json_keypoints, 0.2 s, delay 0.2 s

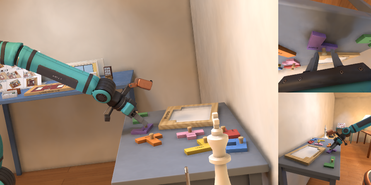R 720 83 42, 61 25 -75, -38 92 0, 39. Camera 839 -1737 551, -6 98 -20, 99 3 -14
{"arm": {"points": [646.8, 52.9, 132.2, 730.8, 56.1, 41.6, 708.4, 110.2, 41.7]}}

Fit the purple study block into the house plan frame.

{"arm": {"points": [653.2, 55.8, 125.2, 737.2, 59.1, 34.8, 714.8, 113.1, 34.9]}}
